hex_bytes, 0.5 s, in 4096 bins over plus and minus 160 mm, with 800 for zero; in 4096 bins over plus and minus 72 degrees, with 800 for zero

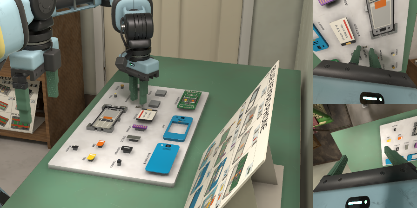R -223 449 920, 0 100 0, 25 0 97, 110. L -42 624 1323, 0 100 0, -72 0 69, 25. Base. Camera 1468, 1 44 90, 100 -1 0

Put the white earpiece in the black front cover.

8008008008008008000008177FB8078017FC549C56800800800
